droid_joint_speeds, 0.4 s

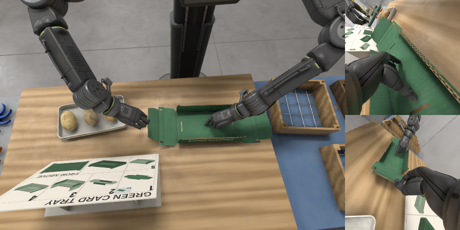R joints 57 75 -81 99 116 -45 -67, 438 -309 117, 1 3 -100, 34 94 3, 5, tips 35 49 95, 18 66 104, 4 66 95, -10 58 90, -19 52 79. L joints 75 25 -120 87 97 -22 -43, 455 24 12, 11 5 -99, 5 100 6, 62, tips 13 11 103, 13 -91 103, 5 -36 63, -8 -34 56, -18 -33 50. Torso joints 799. Base. Camera 685 -216 745, -37 6 -93, 12 99 2

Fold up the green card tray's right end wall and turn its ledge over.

[-0.07, -0.01, 0.05, -0.17, 0.25, -0.24, -0.50, 0.81, 0.016, 0.000, -0.003, 0.000, 0.015, 0.003, 0.000, 0.013, 0.009, 0.000, 0.014, 0.010, 0.000, 0.010, 0.010, 0.00, 0.00, 0.00, 0.00, 0.00, 0.00, 0.00, 0.24, 0.000, 0.000, 0.000, 0.000, 0.000, 0.000, 0.000, 0.000, 0.000, 0.000, 0.000, 0.000, 0.000, 0.000, 0.000, 0.000, 0.000, 0.000, 0.000]
